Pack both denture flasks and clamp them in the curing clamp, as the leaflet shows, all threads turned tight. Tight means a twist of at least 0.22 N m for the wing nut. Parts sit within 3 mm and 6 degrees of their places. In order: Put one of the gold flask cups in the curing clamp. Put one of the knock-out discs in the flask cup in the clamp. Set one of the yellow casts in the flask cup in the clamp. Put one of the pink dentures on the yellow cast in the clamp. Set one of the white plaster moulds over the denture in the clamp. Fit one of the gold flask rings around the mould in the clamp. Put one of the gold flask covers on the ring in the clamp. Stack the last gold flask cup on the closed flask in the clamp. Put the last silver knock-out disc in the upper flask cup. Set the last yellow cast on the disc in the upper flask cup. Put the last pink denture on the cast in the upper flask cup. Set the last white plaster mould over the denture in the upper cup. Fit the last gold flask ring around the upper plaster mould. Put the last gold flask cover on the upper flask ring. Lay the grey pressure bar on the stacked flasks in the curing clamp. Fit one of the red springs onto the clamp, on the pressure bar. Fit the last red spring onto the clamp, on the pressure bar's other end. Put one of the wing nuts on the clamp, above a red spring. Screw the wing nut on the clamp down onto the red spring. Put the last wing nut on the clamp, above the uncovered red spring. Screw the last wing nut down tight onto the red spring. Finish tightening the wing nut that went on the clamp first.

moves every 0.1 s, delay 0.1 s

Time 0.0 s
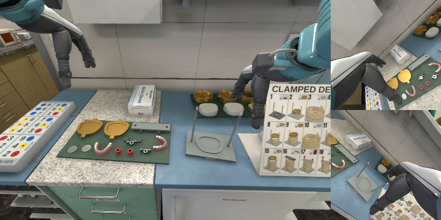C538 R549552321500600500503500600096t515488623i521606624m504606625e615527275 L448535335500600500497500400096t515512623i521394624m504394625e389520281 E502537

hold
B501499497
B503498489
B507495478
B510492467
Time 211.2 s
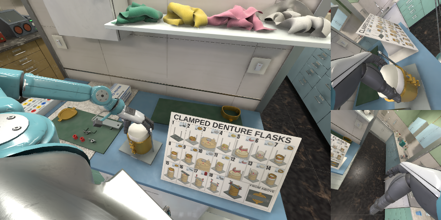C544 R626524198500600500564500577096t515488623i521606624m504606625e590526132 L471626347502600503400502497092t515509624i524403625m506401625e394542315 E540544

Lt501500500i500496500
hold
L500495500i499499500
L500485500500499500500t500501500
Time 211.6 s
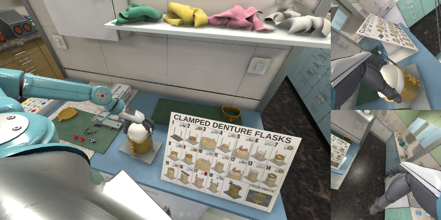C544 R626524198500600500564500577096t515488623i521606624m504606625e590526132 L471626347502600503400502497096t515509624i525397625m506396625e394542315 E540544

L499472502500494500500
L497459506500487500500
L492457515500481500500
L486465527500477500500
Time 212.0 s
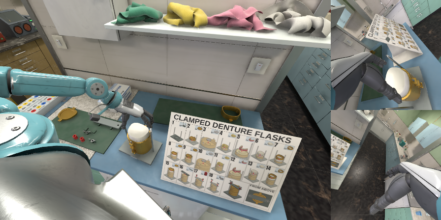C544 R626524198500600500564500577096t515488623i521606624m504606625e590526132 L470615348502600504401502488096t515510624i524397625m506396625e391539310 E540544

L481480538500475500500
L478496544500473500500
L477509545500472500500
L476515545500472500500e505505510
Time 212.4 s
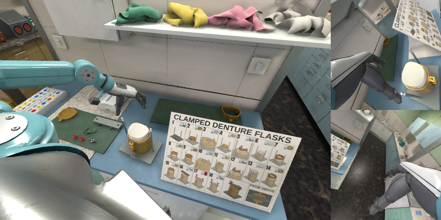C544 R626524198500600500564500577096t515488623i521606624m504606625e590526132 L464605360501600504409502458096t515510624i524397625m506396625e389537307 E540544

L476517545500472500500e507508513
L477518545501471500500
L478520545501472500500
L478522544501474500500
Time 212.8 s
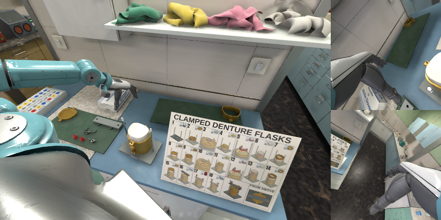C544 R626524198500600500564500577096t515488623i521606624m504606625e590526132 L454611379499600503434502425096t515510624i524397625m506396625e392539312 E540544

L480525540500476501500
L483528533500479501500
L487527524501484501500
L493523514501489500500
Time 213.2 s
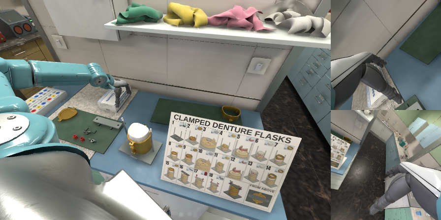C544 R626524198500600500564500577096t515488623i521606624m504606625e590526132 L445622398498600503469502405096t515510624i524397625m506396625e399543321 E540544

L497516505501494500500
L499508501
hold
hold
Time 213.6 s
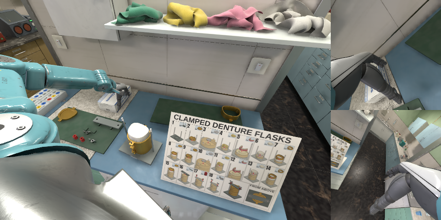C544 R626524198500600500564500577096t515488623i521606624m504606625e590526132 L442629402498600503480503402096t515510624i524397625m506396625e403545325 E540544

hold
B500500495
B500500486
B500500475
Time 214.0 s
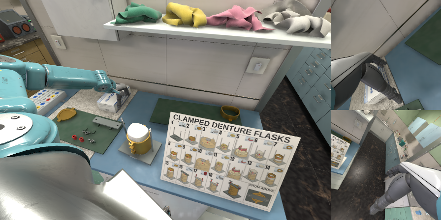C544 R626524198500600500564500577096t515488623i521606624m504606625e591526133 L442629402498600504479503402096t515510624i524397625m506396625e402545324 E540544

B500500464
B500499454
B500499446
B500499439
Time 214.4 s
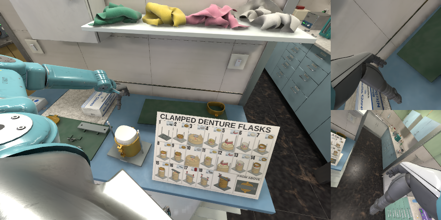C544 R626524198500600500564500577096t515488623i521606624m504606625e592526134 L442629402498600503479503402096t515510624i524397625m506396625e401545323 E540544

B500500432
L500500500 B500500427
B500499424
B500499423
